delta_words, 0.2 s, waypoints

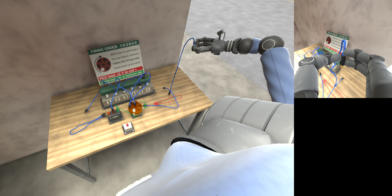R 282 410 761, -81 26 52, 54 2 84, 6, tips 0 -16 158, 15 10 160, -15 15 160. Base. Head -38 50. Camera 899, 0 77 64, 100 0 0

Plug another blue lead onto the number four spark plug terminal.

R right 14 down 2 away 33 cw 3 close 6t500513492i500489493m500488494 B500500500
